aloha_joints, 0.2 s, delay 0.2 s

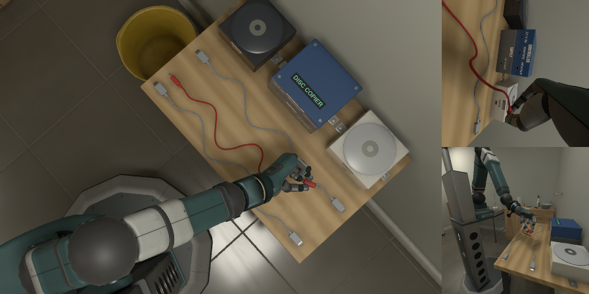R joints 93 24 128 -32 -63, 4 -552 120, -57 -51 -64, 67 -74 0, 1, tips 15 35 124, 16 57 126, 6 45 63. Torso joints 587. Base. Camera 47 -354 1373, 9 -4 -100, -41 -91 1
[1.631, 0.427, 2.242, -0.559, -1.107, 0.01, 0.015, 0.035, 0.124, 0.016, 0.057, 0.126, 0.006, 0.045, 0.063, 0.587, 0.000, 0.000, 0.000]

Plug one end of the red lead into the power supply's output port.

[1.629, 0.427, 2.242, -0.560, -1.107, 0.00, 0.017, 0.047, 0.120, 0.018, 0.044, 0.121, 0.006, 0.045, 0.062, 0.587, -0.118, -0.014, 0.241]
